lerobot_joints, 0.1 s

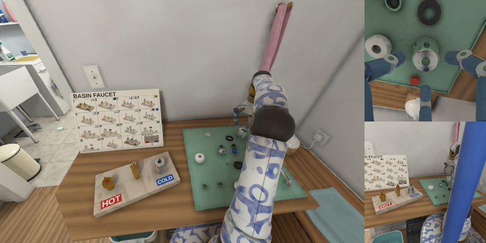R joints 31 36 3 61 -2 84 -11, 540 -270 93, 0 1 -100, 95 -30 -1, 61, tips 0 -39 146, 33 19 147, -33 20 146. Torso joints 375. Base. Camera 26 138 571, 77 -11 -63, -14 -99 0
{"j1.pos": 31.3, "j2.pos": 35.8, "j3.pos": 3.4, "j4.pos": 61.0, "j5.pos": -1.8, "j6.pos": 83.6, "j7.pos": -11.0, "grip.pos": 43, "thumb_x.pos": 0.0, "thumb_y.pos": -39.0, "thumb_z.pos": 146.4, "index_x.pos": 33.4, "index_y.pos": 19.0, "index_z.pos": 146.6, "middle_x.pos": -33.3, "middle_y.pos": 19.7, "middle_z.pos": 146.1, "t1.pos": 374.7, "forward.pos": 0.0, "left.pos": 0.0, "turn_left.pos": 0.0}

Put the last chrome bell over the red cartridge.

{"j1.pos": 31.4, "j2.pos": 36.1, "j3.pos": 3.3, "j4.pos": 61.5, "j5.pos": -2.0, "j6.pos": 82.3, "j7.pos": -11.2, "grip.pos": 43, "thumb_x.pos": 0.0, "thumb_y.pos": -39.1, "thumb_z.pos": 146.4, "index_x.pos": 33.6, "index_y.pos": 19.0, "index_z.pos": 146.6, "middle_x.pos": -33.4, "middle_y.pos": 19.8, "middle_z.pos": 146.1, "t1.pos": 374.7, "forward.pos": -0.1, "left.pos": 0.1, "turn_left.pos": 0.0}
